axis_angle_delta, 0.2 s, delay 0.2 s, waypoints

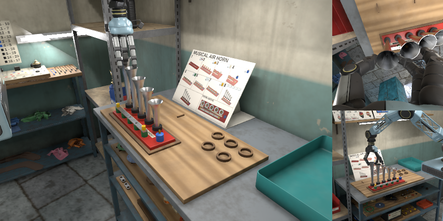R 630 423 287, -1 0 -100, -28 -96 0, 46, tips 0 -36 176, 30 94 176, 0 33 178, -30 98 175. Base. Camera 210 -593 523, 48 77 -42, 84 -54 -4

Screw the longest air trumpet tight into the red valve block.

position: 0.1 0.0 0.1; rotation: -0.01 -0.01 -1.00 42.5; gripper: 3.2; thumb: 0.0 1.1 -0.3; index: 0.0 0.0 0.0; middle: 0.0 -1.7 -0.5; ring: 0.0 0.1 0.0
base: 0.0 0.0 -0.1
